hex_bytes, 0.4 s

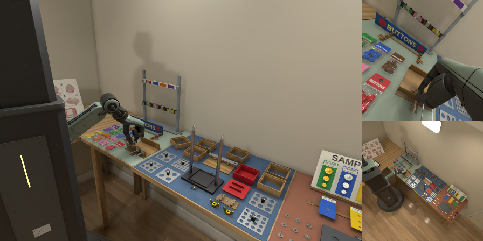R -226 487 937, 0 100 0, 70 0 72, 0, tips 19 42 148, 22 68 150, 8 52 82, -13 48 74. Base. Camera 552, 2 36 93, 100 -4 0

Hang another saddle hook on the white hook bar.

90C98352E800800800FFF8008008008008008008018037BF8008117D0800800800
